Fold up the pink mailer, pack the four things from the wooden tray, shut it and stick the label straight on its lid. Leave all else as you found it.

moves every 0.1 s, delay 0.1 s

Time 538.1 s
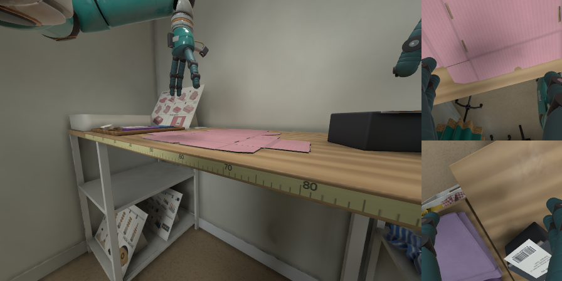C509 R572480278500600499445501584126t500425646i512574647m488574647e603434213 L482475357501600500555500417126t500575645i512426647m488426647e416442334 E556509

hold
R500498500 L500498500
R500493500e502504503 L500493500e502505505
R499486500e502503505 L500487500e503504508
R499481500e501497505 L500482500e503498508
R499477500500500499500e499491504 L499477500500500500500e504492507
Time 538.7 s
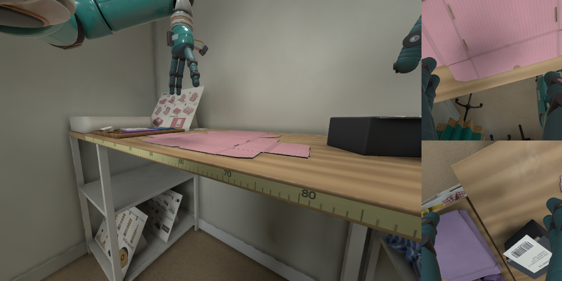C509 R571479278500600499445500584126t500425646i512574647m488574647e603438213 L482474357501600500555500417126t500575645i512426647m488426647e416447335 E556509

R500473500e497487503 L500472500e505488506
R500475500e497486502 L500475500e503485503
R500478500500500500500e497486501 L500479499500500500500e501482501
R500478500e497484500 L500479499e499480499
R499480500e497484499 L500480500501500499500e499481499
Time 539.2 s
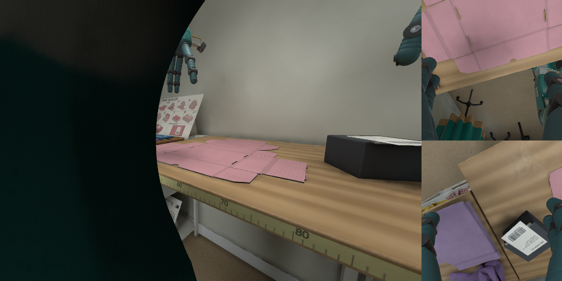C509 R570476277501600500445501584126t500425646i512574647m488574647e600442214 L481472355502600501555500417126t500575645i512426647m488426647e417450337 E556509

R499481499e497485499 L500481500e499482500
R500480500500500499500e496483498 L500480500e499480500
R500477500501500499500e494480498 L499477500e499477499
R499477500e494480498 L499477500e499477499
R499479500e493481498 L500479499e499479500
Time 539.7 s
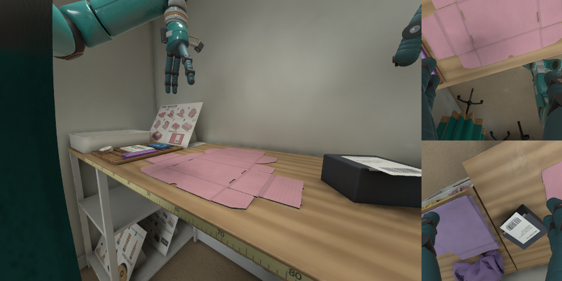C509 R568477276502600501445500584126t500425646i512574647m488574647e597446213 L479473355503600501555500417126t500575645i512426647m488426647e415453336 E556509

R500480500e492480497 L500480499e498478499
R500479500e491480496 L500480500e497476497
R500481500e490483497 L500481500e497475497
R501484500e489485496 L500483500e496473496
R501489500e487486495 L501487501e495469493
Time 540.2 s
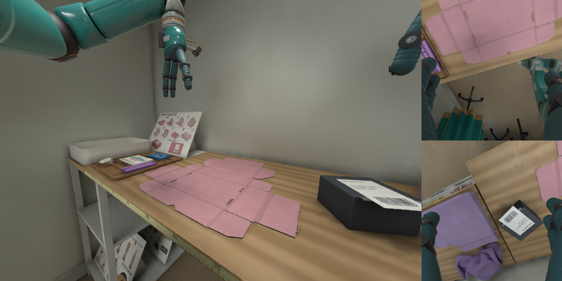C509 R567481275501600501445500584126t500425646i512574647m488574647e589450210 L477477353502600501555500417126t500575645i512426647m488426647e412453333 E556509

R501496501499500501500e489494497 L502494501499500501500e497474494
R502502501e494503501 L502500501
R502505501499500501500 L501503501499500501500
L500500501
hold
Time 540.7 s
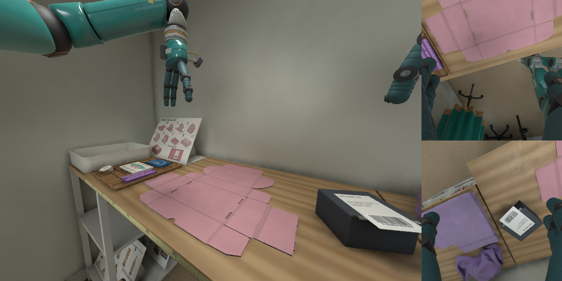C509 R567488275499600499445501584126t500425646i512574647m488574647e586456209 L478483354500600500555499417126t500575645i512426647m488426647e412452331 E556509

hold
E447500
R500499500
hold
hold
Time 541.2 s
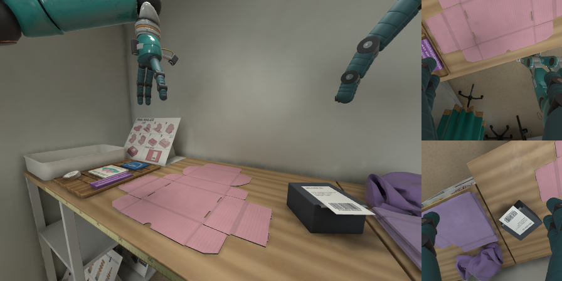C509 R559488285500600499433501574126t500425646i512574647m488574647e587456223 L458482349501600500567499426126t500575645i512426647m488426647e396452316 E547509

hold
hold
hold
B499502502
B496506505
B494512509
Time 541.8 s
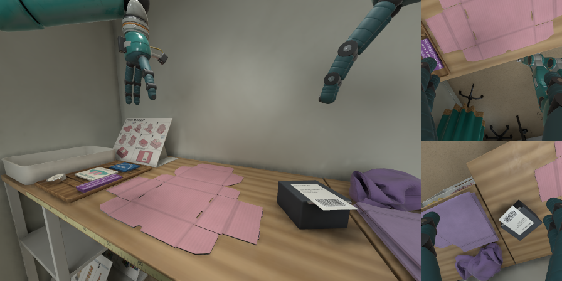C509 R557488286500600499431500572126t500425646i512574647m488574647e587456225 L455482347501600500570500428126t500575645i512426647m488426647e394452314 E546509

B491516513
B489520516
B487524519
B485527522
B482530524
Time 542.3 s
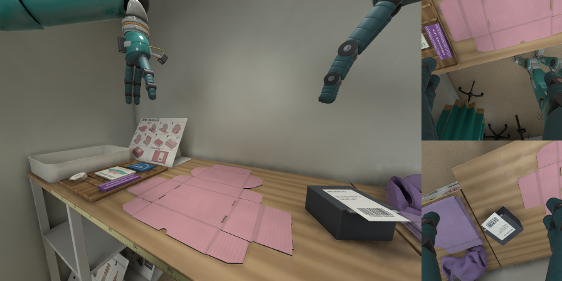C509 R557487286500600499431500572126t500425646i512574647m488574647e587456225 L455482347501600500570500428126t500575645i512426647m488426647e393452313 E546509

B481533526
B480535528
B480536530
B479536530
B479536530
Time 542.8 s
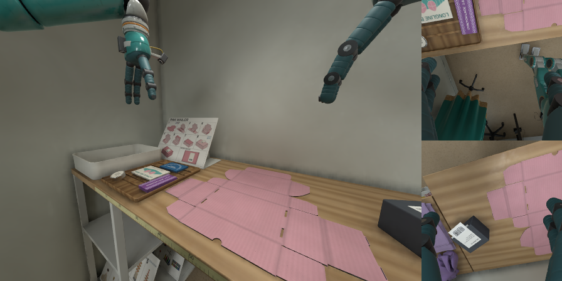C509 R557487286500600499431501572126t500425646i512574647m488574647e587456225 L455482347501600500570499428126t500575645i512426647m488426647e393452313 E546509

B479536529
B480535529
B480534527
B482532526
B484529524
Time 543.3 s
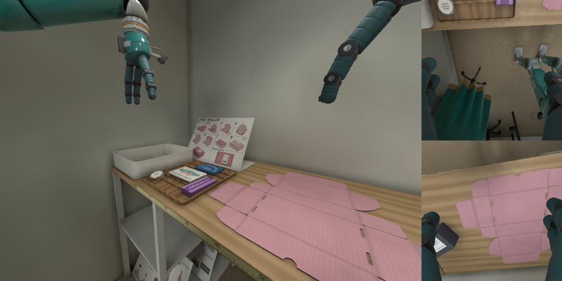C509 R557487286500600499431501572126t500425646i512574647m488574647e590456223 L455482347501600500570499428126t500575645i512426647m488426647e396452313 E546509

B485526521
B487522518
B490518515
B492514512
B494510508
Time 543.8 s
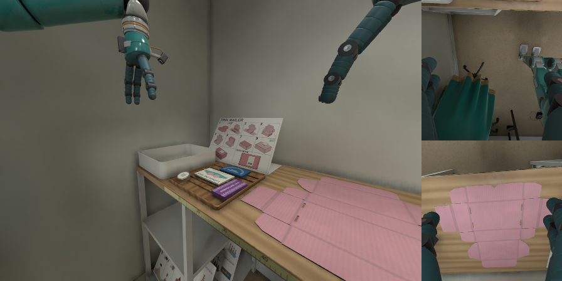C509 R557487286500600499431501572126t500425646i512574647m488574647e588456225 L455482347501600500570499428126t500575645i512426647m488426647e394452313 E546509

B497506504
hold
hold
hold
hold
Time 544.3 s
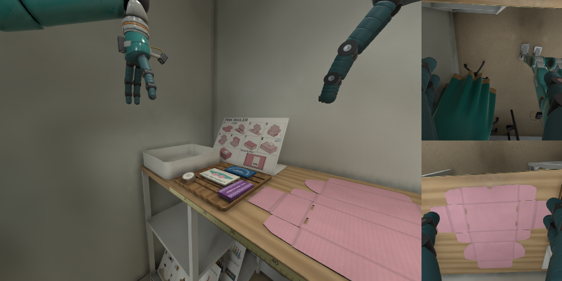C509 R557487286500600499431501572126t500425646i512574647m488574647e587456225 L455482347501600500570499428126t500575645i512426647m488426647e393452313 E546509

hold
hold
hold
hold
E492502
E469509
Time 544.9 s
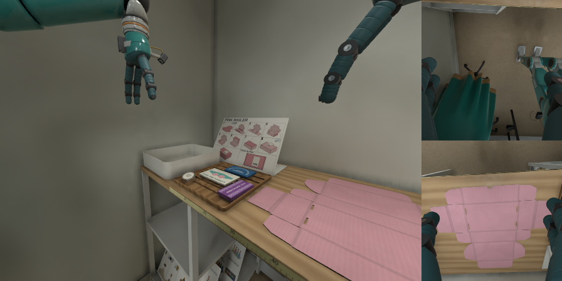C509 R557487287500600499431501572126t500425646i512574647m488574647e587456225 L454482347501600500570499428126t500575645i512426647m488426647e393452313 E546509

E436518
E403528
E381534
E375535
E386532
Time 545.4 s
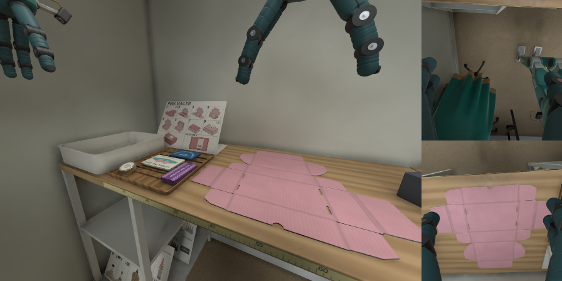C516 R527484304500600499407501537126t500425646i512574647m488574647e580453261 L408479318501600500593499463126t500575645i512426647m488426647e367449262 E521516

E414524
E449514
hold
hold
hold
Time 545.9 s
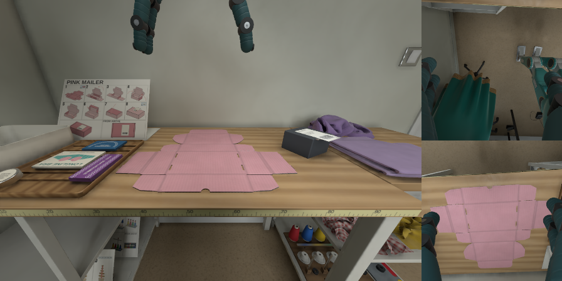C522 R496482309501600500400501501126t500425646i512574647m488574647e562450288 L381477279501600501600499499126t500575645i512426647m488426647e363446212 E500522

hold
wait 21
L501500501500500499500
L502501502501499498500
L504503504503498496500
L506504506504498494500
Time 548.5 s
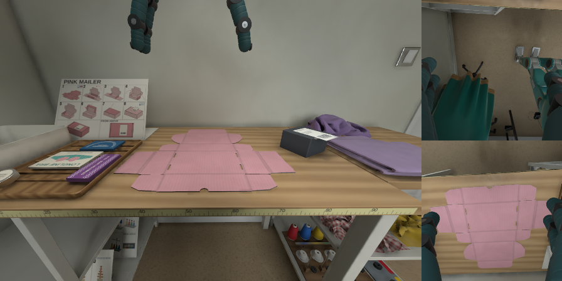C522 R496482309501600500400501501126t500425646i512574647m488574647e561450288 L382477279504600503600496501126t500575645i512426647m488426647e363447211 E500522

L508504508505497491500
L511505510506496489500
L513505512507495487500
L514504515508494485500e496515496
L516502517509493483500e495519496
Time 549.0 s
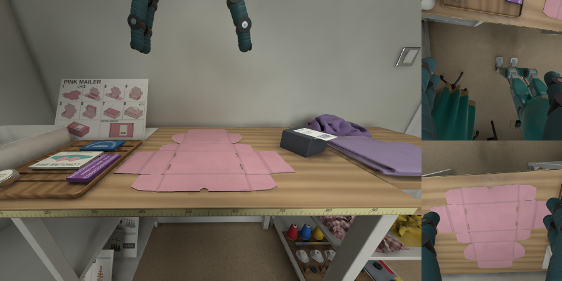C522 R496482309501600500400501501126t500425646i512574647m488574647e561450288 L389479286524596515596474507126t500575645i512426647m488426647e361451209 E500522

L518500519510492480500
L520496521510491478500
L520495523509489475500
L520489525510488473500
L517485526510487470500e497528498
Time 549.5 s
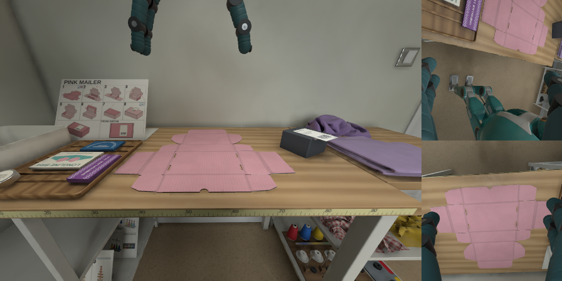C522 R496482309501600500400501501126t500425646i512574647m488574647e561451288 L399478297554577535578439515126t500575645i512426647m488426647e360459207 E500522

L515481527509487468500e497530500
L512478529507486465500e500531503
L507474530506485463500e500530502
L502472531505485461500e502531505
L495479532502485459500e504537508
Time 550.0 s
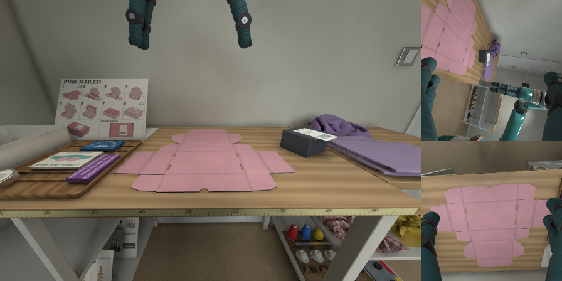C522 R496482309501600499400501501126t500425646i512574647m488574647e561451289 L406463315575522562513403519126t500575645i512426647m488426647e359477209 E500522

L490472533502485457500e505532509
L484484534497485456500
L479490535495486455500
L477495535494487454500
L477508537491488454500
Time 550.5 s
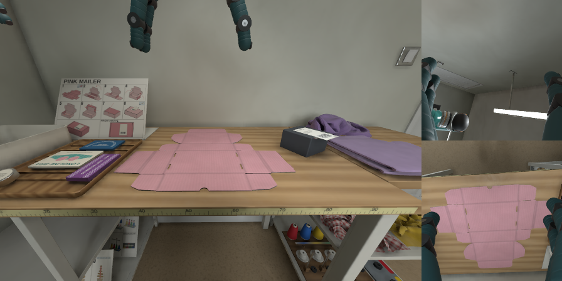C522 R496481309501600500400501501126t500425646i512574647m488574647e561450288 L398452332556474579439422517126t500575645i512426647m488426647e362491214 E500522

L480519538488489454500
L485530539485491455500
L493540540482492456500
L502549540480493458500e520521527
L513558539477494460500e524522530
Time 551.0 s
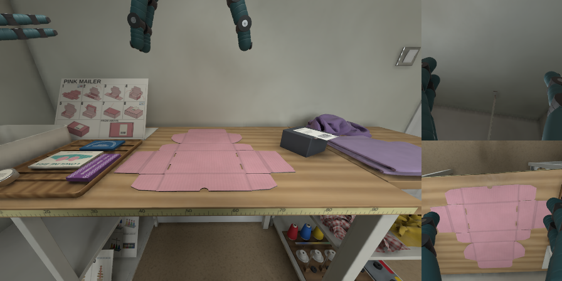C522 R496482309501600500400501501126t500425646i512574647m488574647e561450288 L389470355509472595401508512126t500575645i512426647m488426647e373509229 E500522

L525566538474495464500e526518533
L537572537471496469500e526512536
L547573535467497475500e528504542
L552571532465500483500e529496545
L552561527467504492500e528488545
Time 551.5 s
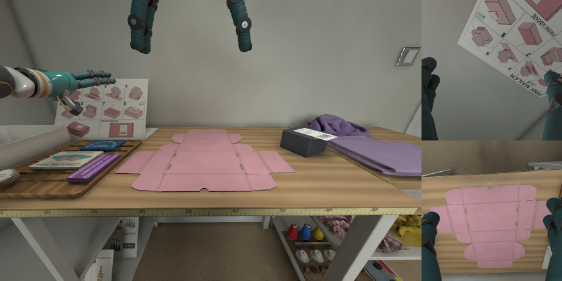C522 R496482309501600500400501501126t500425646i512574647m488574647e561450288 L410509375500526597419557485126t500575645i512426647m488426647e389515250 E500522

L546550520469507499500e525482542
L539537515473510503500e523478539
L533526511476511504500
L530518507478512504500
L528512503481512504500e521473528
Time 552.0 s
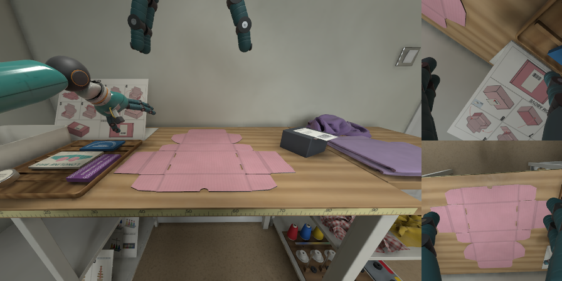C522 R496482309501600500400501501126t500425646i512574647m488574647e561450288 L432530382513569572413543475126t500575645i512426647m488426647e402504270 E500522

L526506500483512504500e519473525
L522500498485512503500e519473522
L520496497486512502500e519474519
L519491496488511502500e519473517
L516491495490510501500e517476514
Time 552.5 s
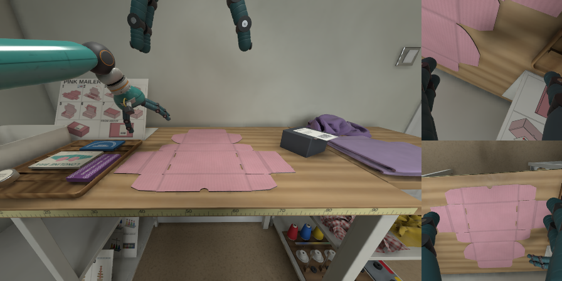C522 R496482309501600500400501501126t500425646i512574647m488574647e561450288 L445530380522586546406532485126t500575645i512426647m488426647e413489282 E500522

L514487495492509500500e516477511
L513487495492508500500e515479510
L511487495494507500500e513481509
L508488496495507500500e511484506
L507485497496506500500e510484505
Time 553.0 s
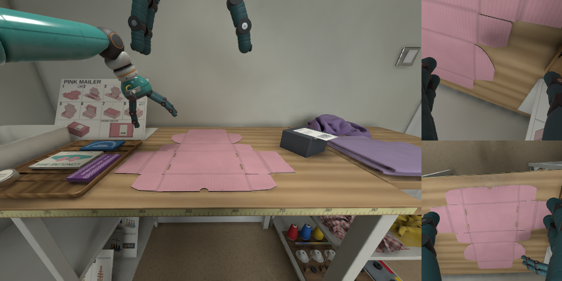C522 R496482309501600500400501501126t500425646i512574647m488574647e561451288 L451524377527591532405530494126t500575645i512426647m488426647e419481286 E500522

L506491496497504500500e508489504
L505492498498503499500e505491503
L503492499498503499500
L502498498
hold
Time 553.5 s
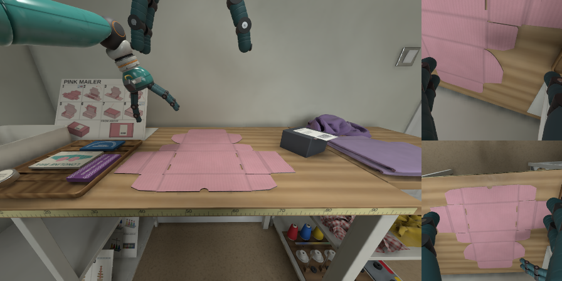C522 R496482309501600500400501501126t500425646i512574647m488574647e561450288 L454519376530592525405531500126t500575645i512426647m488426647e423474288 E500522

hold
hold
R511511517503500502500t500507500i500493500m500493500e517496498 L499522501t500492500i500508500m500508500
R522521534506501505500t500512500i500488500m500488500e531494497 L499544501t500488500i500512500m500512500
R528525541506501506500t500511500i500489500m500489500e534503497 L500554500t500489500i500511500m500511500
